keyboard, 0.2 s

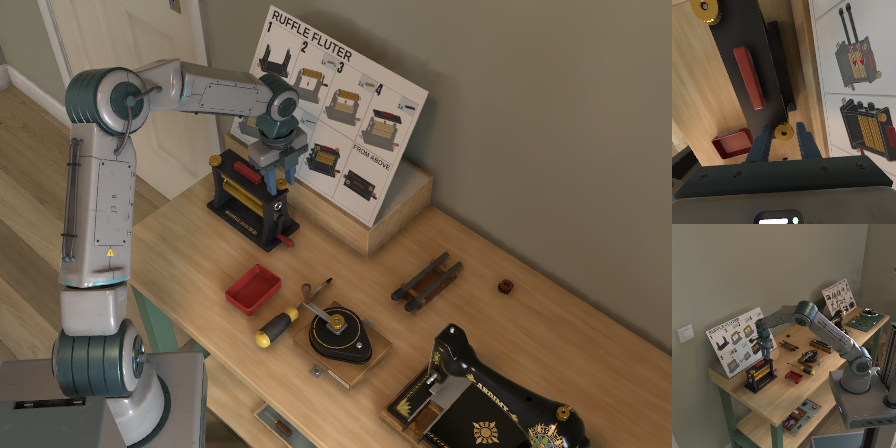R -109 1158 1119, 0 100 0, 78 0 62, 35. Base. Camera 1305, 0 75 66, 100 0 0

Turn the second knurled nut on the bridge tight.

> r1 w1 x35
